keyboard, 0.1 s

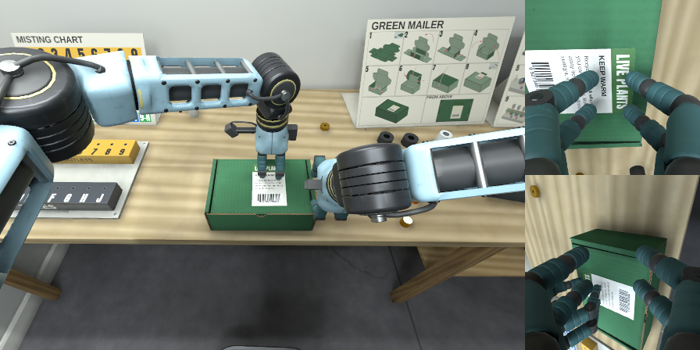R 120 404 284, 1 84 54, -2 54 -84, 41, tips 19 -29 131, 19 29 131, -19 29 131, -19 -28 131. L 18 450 380, 0 100 3, 2 -3 100, 23, tips 19 19 131, 19 -20 132, -19 -24 132, -19 19 131. Base. Head 2 52. Camera 554, 0 79 62, 100 0 0

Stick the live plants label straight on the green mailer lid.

R> d16 r5 w3 k3 x1 L> r1 s10 i1 x1 index 0 1 -1 middle 0 1 -1
